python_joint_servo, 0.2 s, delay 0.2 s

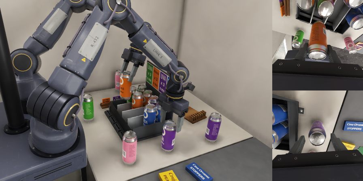R joints -33 52 -57 98 29 47 -36, 483 -248 953, 0 0 -100, 11 -99 0, 73. L joints -18 48 8 75 -10 88 38, 444 28 1062, -42 -5 -91, 10 -99 0, 52. Torso joints 591. Base. Camera -62 -770 1467, 52 73 -45, 83 -56 4
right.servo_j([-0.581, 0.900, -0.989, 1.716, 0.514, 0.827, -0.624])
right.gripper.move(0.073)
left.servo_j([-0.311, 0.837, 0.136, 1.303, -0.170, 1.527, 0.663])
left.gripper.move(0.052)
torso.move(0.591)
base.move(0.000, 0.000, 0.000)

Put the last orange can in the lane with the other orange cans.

right.servo_j([-0.544, 0.931, -0.949, 1.725, 0.539, 0.774, -0.642])
left.servo_j([-0.274, 0.960, 0.112, 1.337, -0.198, 1.368, 0.635])
left.gripper.move(0.046)
